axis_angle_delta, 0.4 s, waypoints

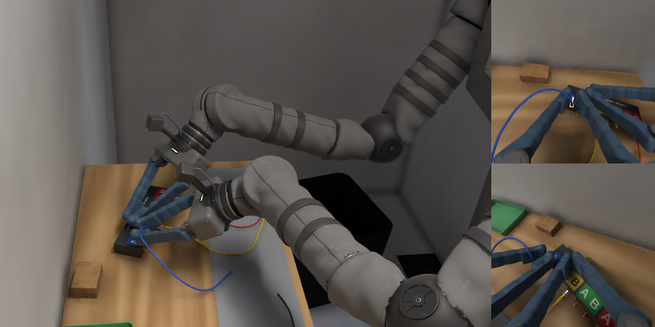R 695 -1 42, 58 49 -65, 64 -76 1, 0. L 673 47 52, 82 -17 -54, -13 -98 11, 8. Camera 551 819 721, -5 -83 -56, -100 2 6

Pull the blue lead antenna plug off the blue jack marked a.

right position: -0.1 0.1 -2.2; rotation: -0.46 0.88 0.15 1.3
left position: 1.7 1.0 -1.0; rotation: -0.55 0.75 0.37 4.0; gripper: 0.0
